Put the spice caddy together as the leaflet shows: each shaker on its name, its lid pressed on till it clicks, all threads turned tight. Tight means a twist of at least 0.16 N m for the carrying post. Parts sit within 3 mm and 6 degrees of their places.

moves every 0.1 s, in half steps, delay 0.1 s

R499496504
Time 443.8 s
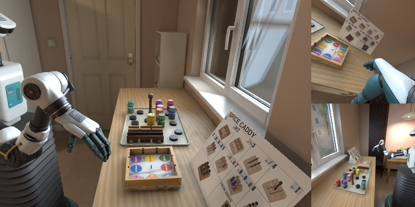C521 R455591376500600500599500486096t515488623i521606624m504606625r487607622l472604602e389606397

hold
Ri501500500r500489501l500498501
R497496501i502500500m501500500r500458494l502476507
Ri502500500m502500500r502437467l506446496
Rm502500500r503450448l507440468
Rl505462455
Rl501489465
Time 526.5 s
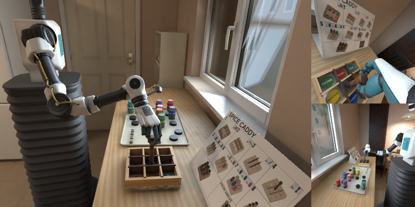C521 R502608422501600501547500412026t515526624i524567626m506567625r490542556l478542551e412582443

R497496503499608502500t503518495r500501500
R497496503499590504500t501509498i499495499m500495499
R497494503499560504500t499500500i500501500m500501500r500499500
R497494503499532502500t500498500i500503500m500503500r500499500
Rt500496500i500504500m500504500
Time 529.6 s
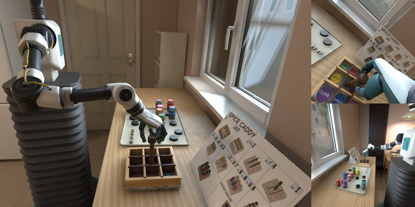C521 R502608422500600499599501517042t515518625i524575625m506575625r490540566l478539559e398558412

R500494500502430501500
R500494500502426501500
R499496502501422498500t500506500i500495500m500495500
R499496502501420498500
R499498504500422500500t500505500i500495500m500495500
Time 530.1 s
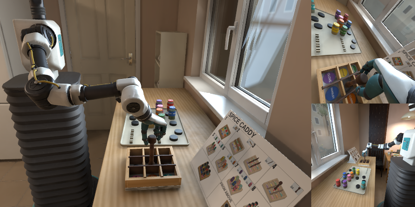C521 R502608421500600500567500574039t515520625i524574625m506574625r490540566l478539559e410559418

R498496506499430502500t500505500i500495500m500495500
R496496505499440502500t500505500i499499500m500495500
R497496503497456501500t500500499m500495500
R495496502497476501500t500506498i499496499m500498499
R493496502497506501500t500515496i499492498m500496498r500500498l501501498
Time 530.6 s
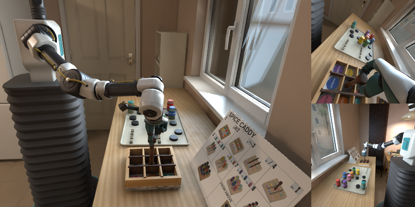C521 R503608422500600501514499599029t516523625i523569626m506566625r490540566l478539559e434553435

R492496499498532499500t501519495i499491498m500496498r500500497
R492496499498554499500t501516496i500493498l501501497
R494494500500570500500t503517496i499492498m500494498r500500497
R496494500500578500500t504518495i499491498m499493497r500500497l500500498
R497496503500582500500t505520495i498490498m499491497r500500497l500500498
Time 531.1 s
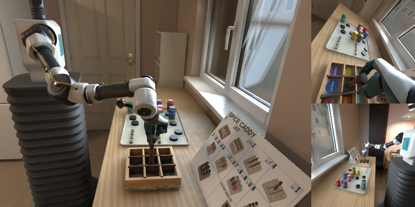C521 R503608421500600500551500586026t513526624i524568625m507567625r490540562l479540556e414560421

R497496503500582500500r500500497l500500498
R497494503499578497500i499489497m500492497l500501498
R496494505499576497500t505520494r500501497l500501498
R498496506501572498500
R498496506501574498500t506519494i498489497l500501498
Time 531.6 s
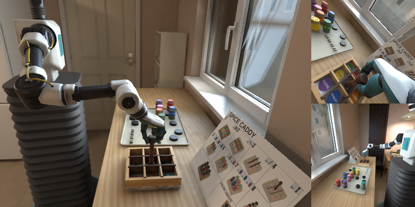C521 R502608421499600499592501539026t513527624i524568625m506567625r491541558l479541553e401556412

R498494506498578499500t507520494r499501499
R499494504498588499500
R500496504498596499500
R500494504498602499500t506519494r500502499
R500494504498606499500
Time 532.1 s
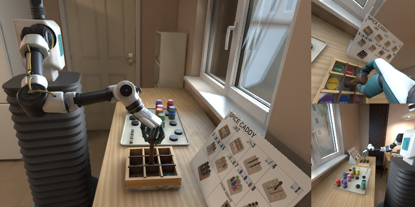C521 R502608421499600500594501467026t515527624i523568625m506567625r490542556l478542551e399569420

R503494503498610499500
R503494503498610499500
R503494503497610501500
R503494503497608501500
R503494503497606501500t503518495i499490498m500494498
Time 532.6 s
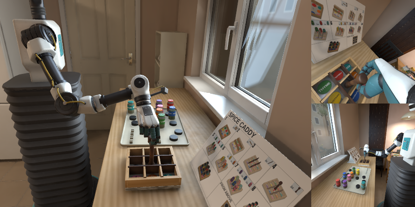C521 R502608422500600501527501404026t516526624i523568625m506566624r490543556l478542551e417582449

R501494503497586501500t502508498i500495499m500497499
R501494503497558501500t501500500i500501500m500501500
R500494500498504499500t501497500i500503500m500502500
R500494500500448500500t501496500i500505500m500504500
R497496501500410500500t501493500i500506500m500506500r500499502l500499501
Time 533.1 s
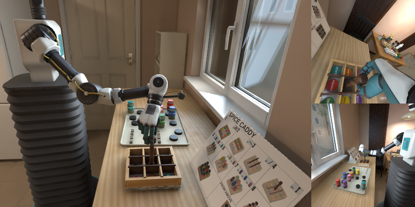C521 R503608422500600500470500405030t515524624i524570626m506569625r490543556l478542551e432575460

R496494500500396500500t500495500i500504500m500507500r500498506l500499503
R496494500501392498500m500504500r500499504l500499503
R497494501501392498500r500497504l501498506
R499496502501392498500r500498504l500499503
R499496502501392498500l500500503
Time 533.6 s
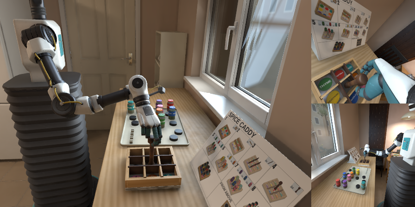C521 R502608422499600500556500417042t515518624i524575626m506575625r490541561l478540555e410582441

R499496502500392500500t500501500l500500502
R499494502502394501500r500500502
R501494503503404499500
R502494501503416497500l501500501
R500494500503424499500r500501501
